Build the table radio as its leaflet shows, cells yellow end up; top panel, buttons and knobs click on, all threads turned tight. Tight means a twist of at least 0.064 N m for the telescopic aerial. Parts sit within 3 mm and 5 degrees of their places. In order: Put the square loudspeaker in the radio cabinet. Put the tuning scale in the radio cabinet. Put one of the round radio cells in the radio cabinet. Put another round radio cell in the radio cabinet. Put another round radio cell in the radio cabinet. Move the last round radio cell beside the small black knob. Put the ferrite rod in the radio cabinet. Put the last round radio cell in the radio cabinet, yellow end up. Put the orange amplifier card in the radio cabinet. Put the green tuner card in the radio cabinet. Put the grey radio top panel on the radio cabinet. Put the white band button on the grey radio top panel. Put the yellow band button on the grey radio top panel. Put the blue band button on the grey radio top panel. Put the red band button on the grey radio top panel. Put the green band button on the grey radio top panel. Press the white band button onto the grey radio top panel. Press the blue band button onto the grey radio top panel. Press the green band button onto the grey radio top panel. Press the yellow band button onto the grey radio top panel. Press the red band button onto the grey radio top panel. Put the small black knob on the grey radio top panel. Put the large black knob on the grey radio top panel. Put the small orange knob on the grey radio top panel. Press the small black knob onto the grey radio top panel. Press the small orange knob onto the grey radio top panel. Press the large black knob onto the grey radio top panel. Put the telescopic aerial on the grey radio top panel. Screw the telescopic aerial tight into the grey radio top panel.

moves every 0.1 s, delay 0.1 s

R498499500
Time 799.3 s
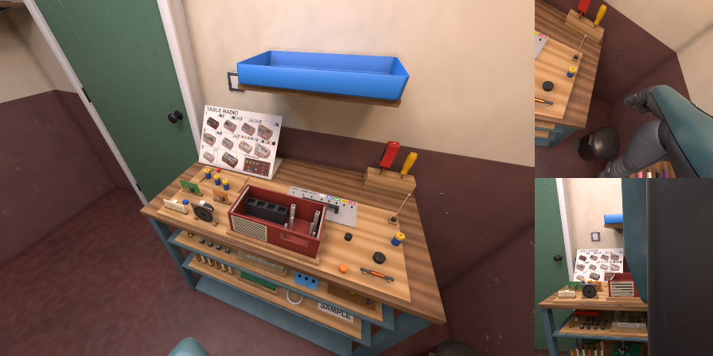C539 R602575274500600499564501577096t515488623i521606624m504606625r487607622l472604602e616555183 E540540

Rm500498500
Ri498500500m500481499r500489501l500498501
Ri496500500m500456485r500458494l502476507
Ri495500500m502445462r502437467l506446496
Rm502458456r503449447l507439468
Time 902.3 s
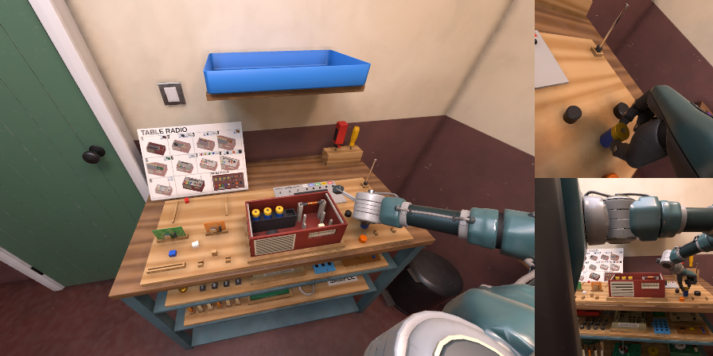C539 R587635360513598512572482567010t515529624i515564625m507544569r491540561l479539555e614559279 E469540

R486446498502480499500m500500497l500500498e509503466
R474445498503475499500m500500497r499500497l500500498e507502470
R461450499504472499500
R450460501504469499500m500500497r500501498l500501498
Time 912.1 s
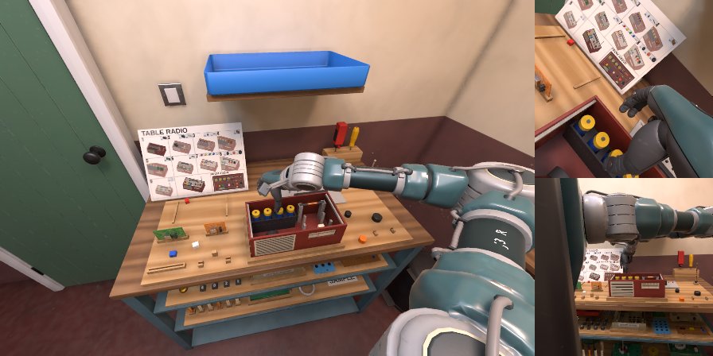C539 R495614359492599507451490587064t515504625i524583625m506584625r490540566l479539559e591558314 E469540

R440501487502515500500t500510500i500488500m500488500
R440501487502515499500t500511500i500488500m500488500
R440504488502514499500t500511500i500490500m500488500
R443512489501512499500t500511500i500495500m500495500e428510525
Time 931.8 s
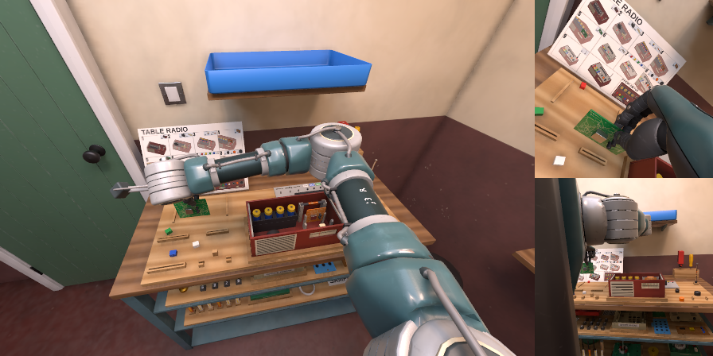C539 R453603348498599513483487598000t515541623i523551625m507550625r490541557l478541551e539553336 E469540

R556497500r500502499
R555497501
R555497501e559498483
R556497501500500499500
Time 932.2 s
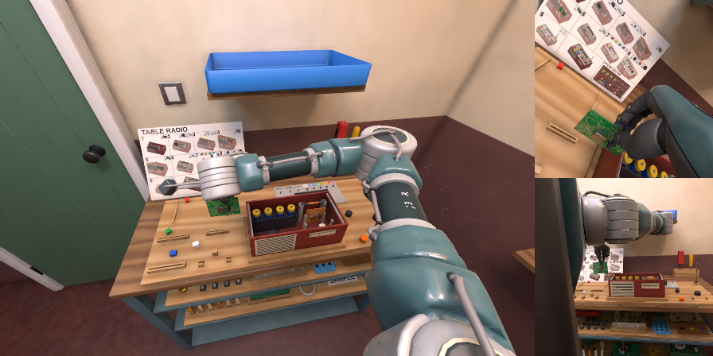C540 R476603349500599512483488598000t515541623i523551625m507550625r490543556l478542551e563554331 E469540

R556497500499500499500
R556499500499500498500
R555496501
R555496501
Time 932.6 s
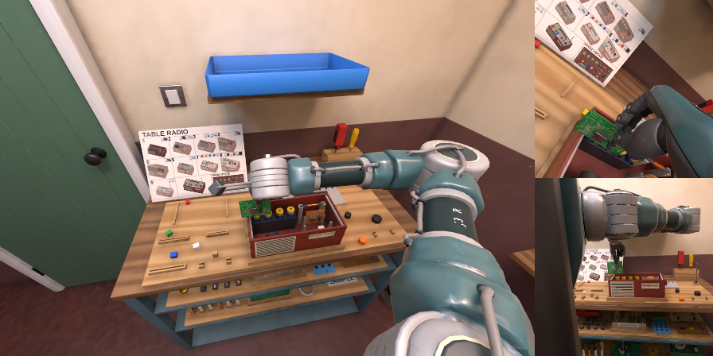C539 R499603350501599511482489598000t515541623i523551625m507550625r490543556l478542551e586556318 E469540

R556497500500500499500e552507450
R556497500499500499500
R556497500
R555498501500500499500
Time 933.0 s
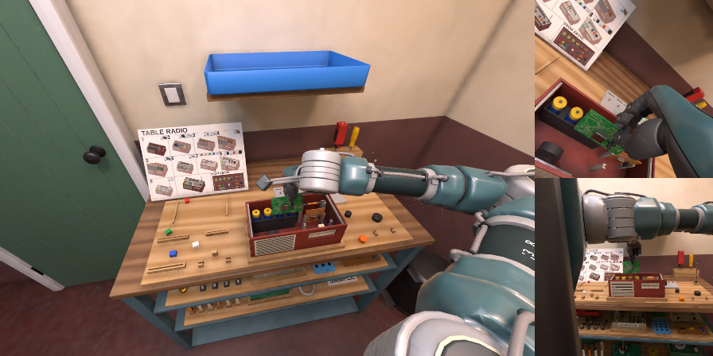C539 R522600351502599510482490598000t515541623i523551625m507550625r490543556l478542551e606556297 E469540

R552507500
R547517500
R535525500
R519526500
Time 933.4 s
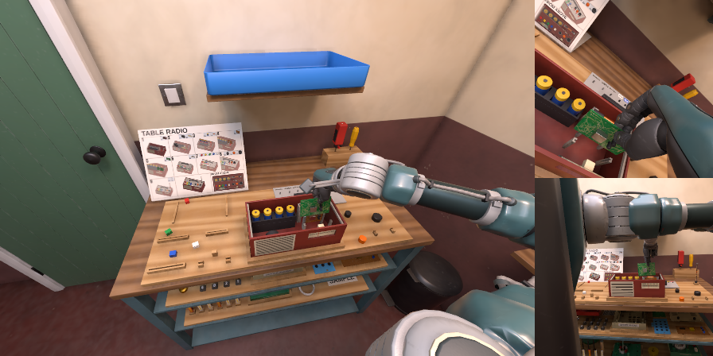C539 R541606352503599511482490598000t515541623i523551625m507550625r490543556l478542551e615555278 E469540

R506521500
R500513499
R498505499
hold
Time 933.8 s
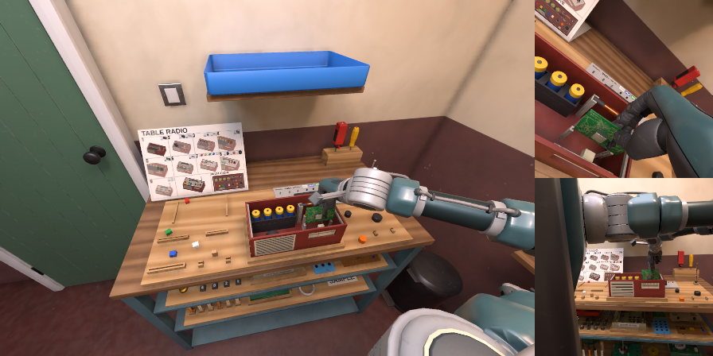C539 R543613352503599511482490598000t515541623i523551625m507550625r490543556l478542551e615555277 E469540

hold
hold
R500500499502498500500t505540475i495479488m497478485
R501501499504497501500
R501501498505496501500
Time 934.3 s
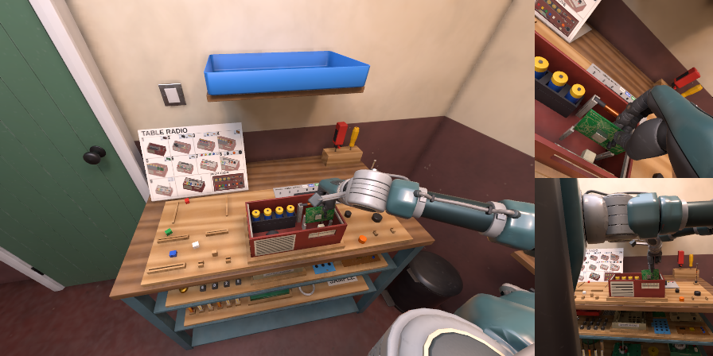C539 R543613352502599513480488597000t515541623i523551625m506550625r490543556l478542551e616555276 E469540

R501501498505496501500
R503501499
R505502500
R504504500
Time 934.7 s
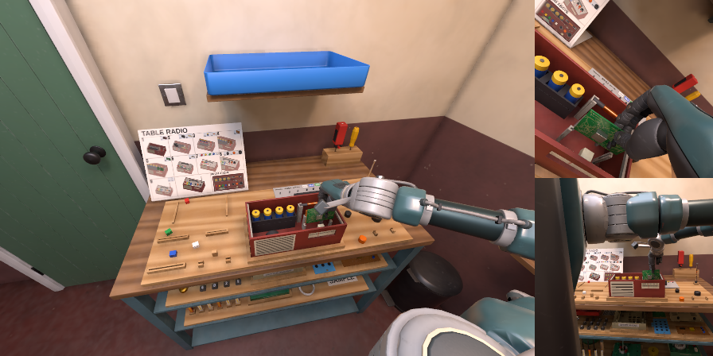C539 R545614352500598517477483596000t515541623i523551625m506550625r490543556l478542551e617554272 E469540

R501506499
R499505499
R498504499
R498503499
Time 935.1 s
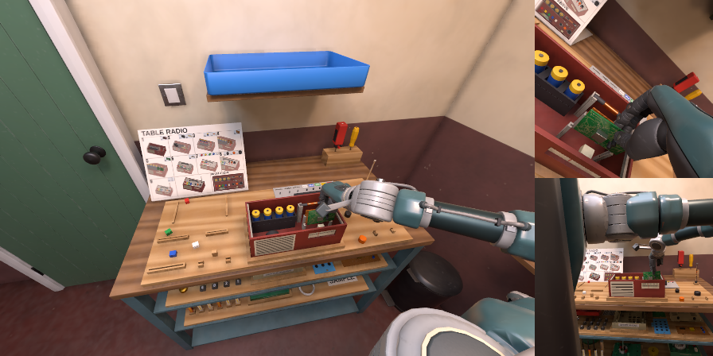C539 R545616352500598517477483596000t515541623i523551625m506550625r490543556l478542551e616554273 E469540

R497501499
R496500501
R497499502
R498499502
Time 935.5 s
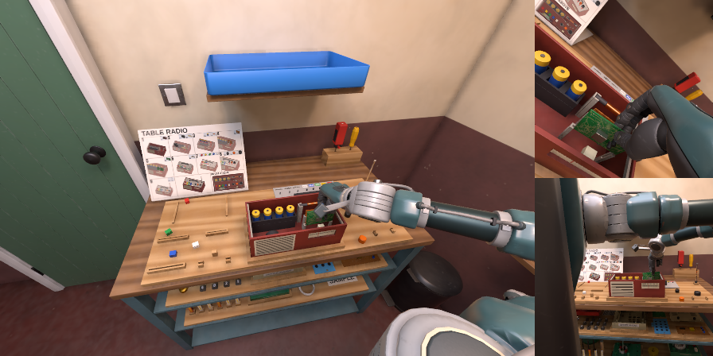C539 R544616353500598517477483596000t515541623i523551625m506550625r490543556l478542551e616554274 E469540

hold
R499500497
R499500494
R498499495
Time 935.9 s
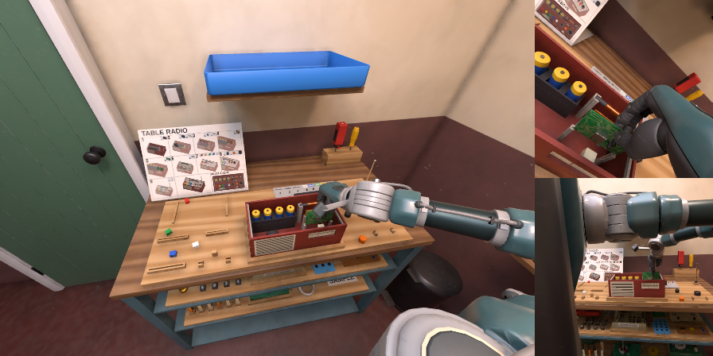C539 R544617352500598517477483596000t515541623i523551625m506550625r490543556l478542551e616554274 E469540

R497499499
hold
R498500500
hold
